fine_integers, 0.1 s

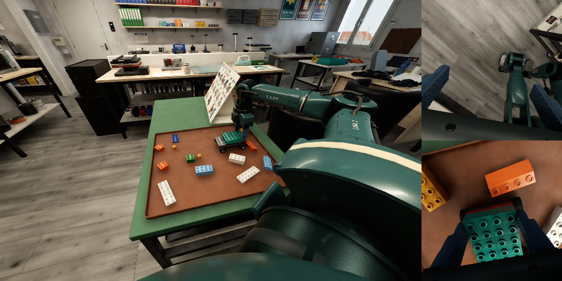R 388 -533 920, -1 -1 -100, -87 49 0, 64. L 271 332 1023, 1 0 -100, 1 -100 0, 110. Base. Head -44 37. Camera 92 -60 1297, 57 -55 -60, -69 -72 0
38756,-53349,92044,15773,-27016,68,6378,27128,33151,102262,31370,128,148,11000,0,0,0,-7661,6491

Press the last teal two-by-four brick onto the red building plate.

38691,-53417,92044,15745,-26965,93,7243,27147,33137,102325,31374,132,150,11000,0,3,0,-7651,6491
